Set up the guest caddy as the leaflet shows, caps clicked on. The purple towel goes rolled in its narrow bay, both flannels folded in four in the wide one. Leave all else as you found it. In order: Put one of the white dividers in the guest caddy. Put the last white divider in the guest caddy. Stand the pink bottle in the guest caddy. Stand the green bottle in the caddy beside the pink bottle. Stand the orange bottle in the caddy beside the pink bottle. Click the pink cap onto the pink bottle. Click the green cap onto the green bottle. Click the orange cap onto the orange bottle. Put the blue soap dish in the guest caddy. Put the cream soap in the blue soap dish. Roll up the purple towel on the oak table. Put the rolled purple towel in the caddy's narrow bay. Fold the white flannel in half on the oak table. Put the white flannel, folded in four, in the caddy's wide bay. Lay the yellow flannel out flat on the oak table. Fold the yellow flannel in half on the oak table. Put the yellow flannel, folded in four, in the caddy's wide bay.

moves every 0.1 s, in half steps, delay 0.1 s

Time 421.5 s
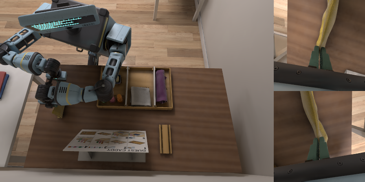C567 R376760375483599501401483503004e310708396 L373761337483599501599517497006e459710340

R524524500499500513500e547474477 L527526500501500511500
R524524500499500513500e547486477 L525524498499500513500
R524524500501500511500e543498479 L525524498499500513500
R524524500501500511500 L527526497501500511500
R524522497499500513500 L525524498501500511500
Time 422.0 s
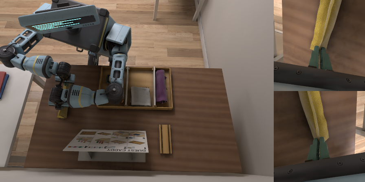C567 R384768375471596501404471503004e325705389 L381769337471596501596529498006e475718338

R524524497499500513500 L525526498499500513500
R524524500501498514500e550524480 L525524498501500514500
R524524500501498514500 L525524498502500513500e549520506
R525524498499500513500 L525526498501500511500e547516507
R525522498499500513500 L525524498499500513500
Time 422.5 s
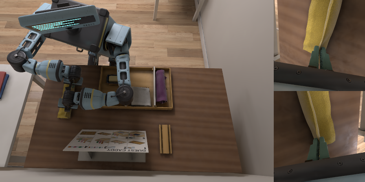C567 R390774374460592501408460502004e336709385 L388774336460592501592540498006e485723339

R524524500501500511500 L526526501499500513500
R523520499499500510500 L523520499501500511500
R520518499501500508500 L520518499501500508500
R518518500501500508500 L520518499501500508500
R520518499499500507500 L520518499501500508500
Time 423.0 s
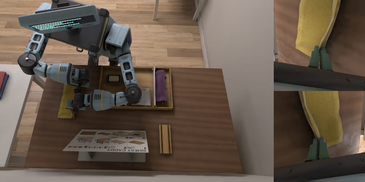C567 R396780374451587502413451503004e348712382 L394780336451587501587549498006e497728342

R520518499499498507500e535524496 L521518500500500506500
R518516500499498507500e531528498 L520516499500500506500
R514510499500500506500e521524500 L514514499500500506500
R510508498e513520501 L508508499
R504506501500500503500e506514500
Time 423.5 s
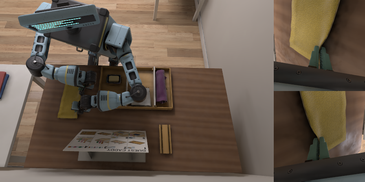C567 R401784374446584502416446502004e356718382 L399785336446584501584554498006e505731345

hold
R500498500500500500500
hold
hold
R500498500500500500514 L500500500500500500513
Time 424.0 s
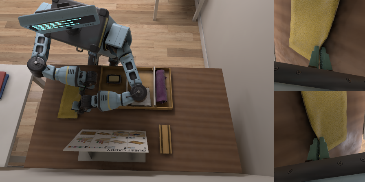C567 R401784374446584502416446502004e357720382 L399785336446584501584554498006e505732345

R500496500500500500524 L500498500500500500523
R500496500 L500496500
R500496500 L500494500
R500496500 L500494500
R500496500 L500496500
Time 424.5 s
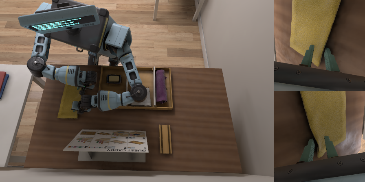C567 R401783374446584502416446502028e357719382 L399784336446584501584554498029e505731345

R500496500
hold
hold
hold
R504492498500500497508 L506492500500500497507
R508482499500500494530 L511480499500500494529
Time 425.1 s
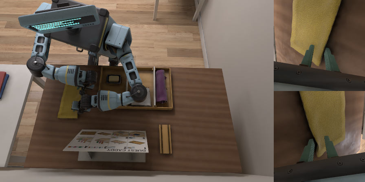C567 R401782374446584502416446502029e357719382 L399783336446584501584554498029e505731345

R511470499501496490500e492468501 L517466499501498490500
R510462498502492483500e485446502 L520460502505494486500
R496466496503486481500e466448505 L514466505509486484500
R478480494505480483500e454458507 L505478507512480484500
R468490493506474484500e441472509 L499488504512478484500
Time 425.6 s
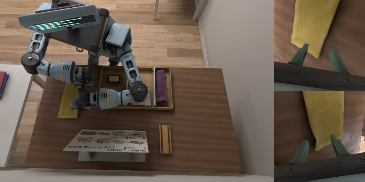C567 R402774373457590499410457494058e349708383 L403775337456590502590544507058e504724344

R466492494505474486500e437486511 L498490506512478487500
R464492495505474486500 L498492506513478488500
R466492496506474484500 L498492506513478488500
R467492495506474484500 L498492506512476487500
R467492495505474486500 L498492509512476487500
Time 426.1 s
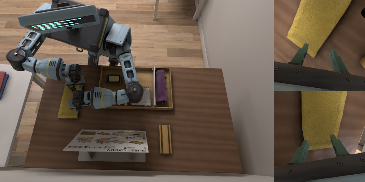C567 R393772372472596494409472469058e331706386 L403773338468594505590529531058e497721341

R468494493503474487500 L498494509511476488500
R473496492503474487500 L496494510511476491500e483486495
R477498490503474487500 L495498512509476492500
R479500487503472487500 L495500512508474494500
R481500486501472487500 L497500513508472494500
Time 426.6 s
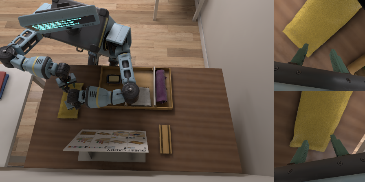C567 R385770370485599492416483448058e319708391 L402771341475597508584518552058e493719340

R482502484499472489500e464524519 L497500513507474495500
R484502485501472490500e467520519 L495502514507474495500
R484502485502472489500 L494502516507472495500
R484502485499472489500 L494502516505472494500
R484504485499472489500 L494504516505472494500
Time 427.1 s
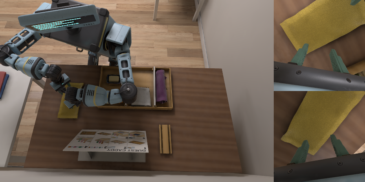C567 R380771365498600491432492427058e309712397 L401771344477597508568509573058e490718340

R488504484501472490500 L495504514505474497500
R489504485501472490500 L495506514504472498500
R493504486501472490500 L494506513504472498500
R493506486499472492500 L492506515504472498500
R496508486499470492500 L492508515504470498500e493496499
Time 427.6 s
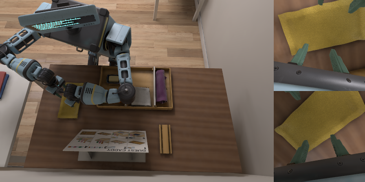C567 R376772361511599493457498410058e302717402 L399773349479597507543503590058e488719339

R499508486501470493500 L492508515503470500500
R499508486500472494500 L494506513500472500500
R499510486500472494500 L494510513500472500500
R499508489500472494500 L491508513503472500500
R501508490500474494500 L492508512503474500500
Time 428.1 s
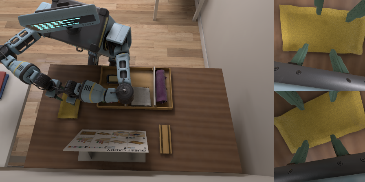C567 R376774357519598497483500401058e302721402 L397775353478597503516501599058e485719339

R499506492500480494500 L495506509500480500500
R500504494498488496500 L498504506500488500500
R500502497499494499500 L500502503500494500500
hold
L500500500
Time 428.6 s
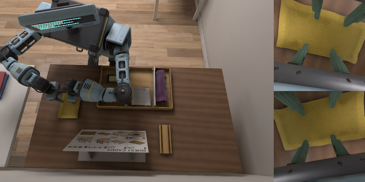C567 R376776355522597499497500400058e302722402 L396776355478597501503500600058e484720339

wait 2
R500504500 L500504500
R500508497 L500510503
R500516497e503504497 L499518504
R500524497e501504499 L498524506e496508499
R500526500 L499526507
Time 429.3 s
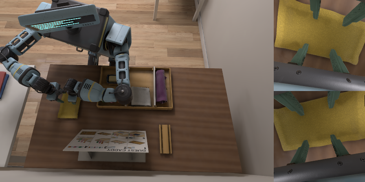C567 R376778355522597499497500400058e302723402 L396779355478597501503500600058e484721339

R500524500 L499522504
R500520500 L499522504
R501516499 L499518501
R500514500 L500514500
R500514500 L500512500
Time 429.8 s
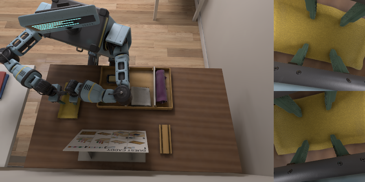C567 R376784355522597499497500400058e303726402 L395785356477597501503500600058e483724339

R500510500 L500510500
R500508500 L500508500
hold
L501506499
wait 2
R500504500500500500490 L500506500500500500492
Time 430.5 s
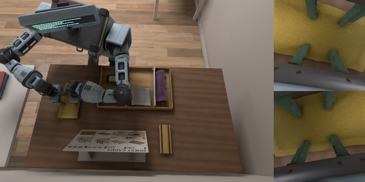C567 R376786355522597499497500400058e303727402 L395786356477597501503500600058e483725339

R500504500500500500490
hold
R499504499503500500503 L501506499
R499504499503500500494 L501506499501500499492
R499504501500500500490
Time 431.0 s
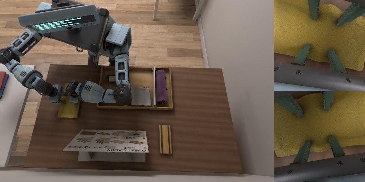C567 R376786355523597499497500400051e303727402 L395786357477597501503500600050e483725339

R499504501500500500495
R500504500500500500503
hold
hold
R500504500501500501490 L500506500500500500493
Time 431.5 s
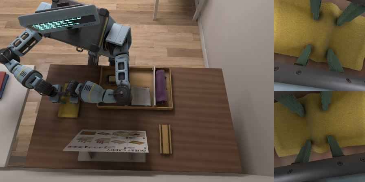C567 R376786355523597499497500400044e303727402 L395786356477597501503500600043e483725339

R500504500501500501490
R500504500500500500495
hold
hold
R499504499500500500493 L501506499499500499492
